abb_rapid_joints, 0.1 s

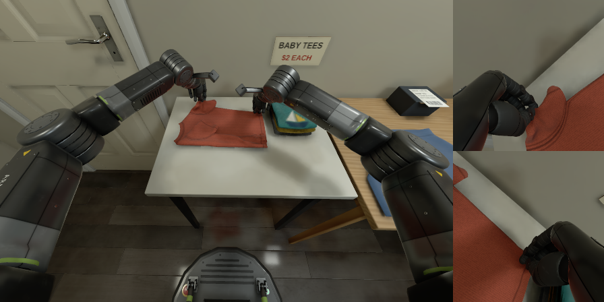R joints 84 27 -70 83 -137 72 -131, 672 -113 818, 7 0 -100, 100 7 7, 0, tips 14 56 117, 21 54 125, 3 51 123, -12 50 122, -28 52 109. L joints 92 22 -77 65 55 -61 37, 728 114 831, 6 -1 -100, -99 16 -7, 0, tips 16 -51 120, 23 -58 126, 3 -54 125, -13 -49 122, -28 -51 109. Torso joints 168. Base. Camera 169 1 1238, 59 1 -81, 1 -100 0
T_ROB_R: MoveAbsJ [84.4,27.4,-69.9,82.9,-136.5,72.5,-130.7], vmax, fine, tool0;
T_ROB_R: g_MoveTo 0.0;
T_ROB_R: Set_thumb [13.6,56.0,117.2];
T_ROB_R: Set_index [21.3,54.3,125.0];
T_ROB_R: Set_middle [3.1,50.7,123.4];
T_ROB_R: Set_ring [-12.4,49.7,121.5];
T_ROB_R: Set_little [-28.0,52.1,109.2];
T_ROB_L: MoveAbsJ [92.1,22.4,-76.7,64.6,55.4,-61.2,36.7], vmax, fine, tool0;
T_ROB_L: g_MoveTo 0.0;
T_ROB_L: Set_thumb [16.3,-50.8,119.9];
T_ROB_L: Set_index [22.7,-57.8,126.5];
T_ROB_L: Set_middle [2.6,-54.3,124.8];
T_ROB_L: Set_ring [-12.5,-48.5,121.8];
T_ROB_L: Set_little [-28.0,-51.2,109.2];
Set_torso [168.2];
Set_base [0.0,0.0,0.0];

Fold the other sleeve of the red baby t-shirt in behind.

T_ROB_R: Set_thumb [15.9,57.0,115.7];
T_ROB_R: Set_index [21.3,45.8,122.0];
T_ROB_R: Set_middle [3.7,50.1,122.9];
T_ROB_R: Set_ring [-12.4,52.3,121.5];
T_ROB_R: Set_little [-28.0,54.0,109.2];
T_ROB_L: Set_thumb [20.2,-76.2,103.6];
T_ROB_L: Set_index [19.8,-32.6,114.9];
T_ROB_L: Set_middle [4.4,-44.6,119.5];
T_ROB_L: Set_ring [-12.5,-48.9,121.8];
T_ROB_L: Set_little [-27.9,-51.2,109.3];
Set_base [0.1,0.1,0.0];
